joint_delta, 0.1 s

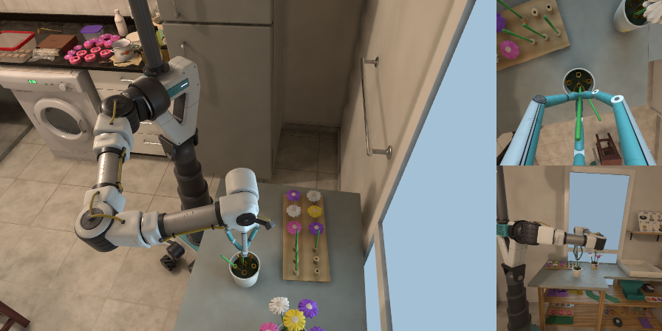R joints 80 48 -75 97 -98 101 -31, 511 -200 182, -2 -5 -100, -20 -98 5, 1, tips 0 -6 200, 7 4 199, -6 4 199. Torso joints 444. Base. Camera 907 -568 1127, -47 50 -73, 76 65 -5

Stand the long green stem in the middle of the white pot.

R494501498501496493499499t500506498i489495496m511495495 B500500500
